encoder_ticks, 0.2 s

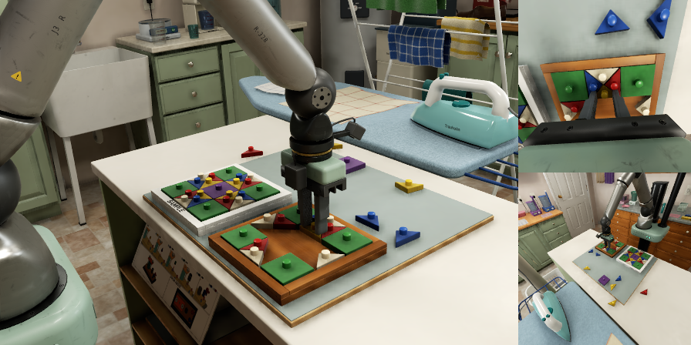R joints 11 31 0 111 0 38 -12, 507 -94 50, -1 0 -100, 1 -100 0, 28. Torso joints 541. Base. Camera 35 -686 473, 49 78 -40, 83 -56 -7
2175,2403,2044,3316,2054,2477,1910,28,541,0,0,2048

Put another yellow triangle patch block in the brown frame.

2173,2391,2044,3311,2053,2495,1911,28,541,0,0,2048
